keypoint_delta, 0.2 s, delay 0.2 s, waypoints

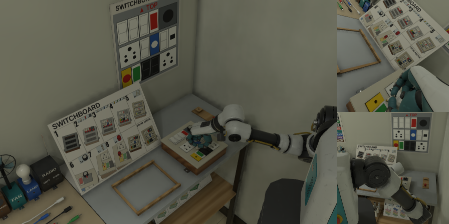R 117 953 964, -10 99 4, -94 -10 32, 0, tips 17 36 106, 19 53 108, 7 44 66, -10 41 60, -21 40 54. Base. Camera 1051, 0 63 78, 100 0 0

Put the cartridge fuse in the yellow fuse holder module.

R499514489500501497500501496t500503499i501498499m500500500r500500500l500499500 B500500500
